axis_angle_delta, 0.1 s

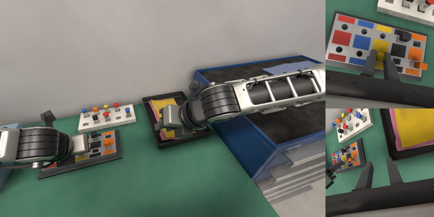R 411 -138 130, 56 32 -76, -5 -91 -42, 29. L 482 130 51, 54 -3 -84, -5 -100 0, 17. Base. Head -20 40. Camera 120 -29 465, 72 -26 -64, -34 -94 0

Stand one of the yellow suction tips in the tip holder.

right position: 0.0 0.0 0.0
left position: 0.0 0.0 0.1; rotation: -0.32 -0.72 0.61 0.1; gripper: 2.9
base: 0.0 0.0 0.0
